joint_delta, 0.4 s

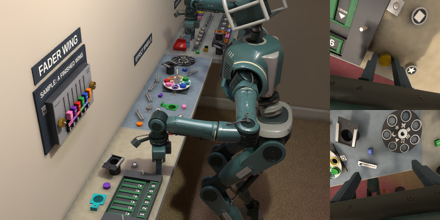R joints 122 73 -100 115 -73 105 -136, 369 -337 1018, 0 0 -100, -2 -100 0, 110. L joints 114 101 -109 98 -93 94 -168, 316 568 880, 1 -1 -100, 25 -97 1, 32. Torso joints 314. Base. Camera 6 1742 1885, 20 -83 -53, -97 -23 0

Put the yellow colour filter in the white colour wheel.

L499500500499500499500483 B500500500
